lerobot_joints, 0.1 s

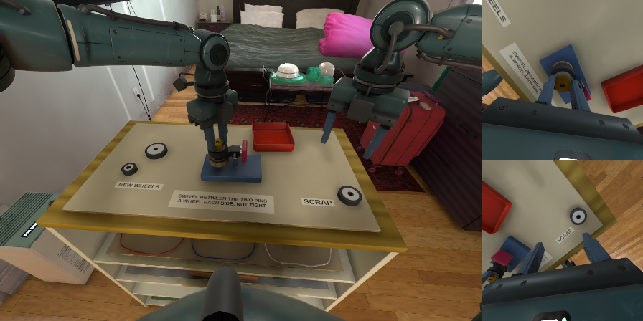R joints 119 54 -105 107 -72 93 -89, 430 -247 158, 0 0 -100, -64 -77 0, 75. L joints 114 8 -118 72 121 -77 99, 523 26 107, 0 0 -100, 70 -71 0, 29. Torso joints 259. Base. Head -4 42. Camera 112 -6 413, 74 -5 -67, -7 -100 0
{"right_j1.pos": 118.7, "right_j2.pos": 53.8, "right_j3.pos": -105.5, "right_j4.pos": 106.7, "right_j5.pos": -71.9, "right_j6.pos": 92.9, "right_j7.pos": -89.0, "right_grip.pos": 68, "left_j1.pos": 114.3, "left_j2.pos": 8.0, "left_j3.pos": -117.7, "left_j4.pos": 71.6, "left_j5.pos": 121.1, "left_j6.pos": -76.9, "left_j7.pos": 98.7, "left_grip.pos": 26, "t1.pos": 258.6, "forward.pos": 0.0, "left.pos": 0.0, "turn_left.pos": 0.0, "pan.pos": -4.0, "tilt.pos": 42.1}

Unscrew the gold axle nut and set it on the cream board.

{"right_j1.pos": 118.7, "right_j2.pos": 53.7, "right_j3.pos": -105.4, "right_j4.pos": 106.6, "right_j5.pos": -71.8, "right_j6.pos": 92.9, "right_j7.pos": -89.0, "right_grip.pos": 68, "left_j1.pos": 116.3, "left_j2.pos": 6.4, "left_j3.pos": -121.5, "left_j4.pos": 71.3, "left_j5.pos": 124.6, "left_j6.pos": -75.3, "left_j7.pos": 125.4, "left_grip.pos": 18, "t1.pos": 258.5, "forward.pos": 0.0, "left.pos": 0.0, "turn_left.pos": 0.0, "pan.pos": -3.9, "tilt.pos": 42.1}
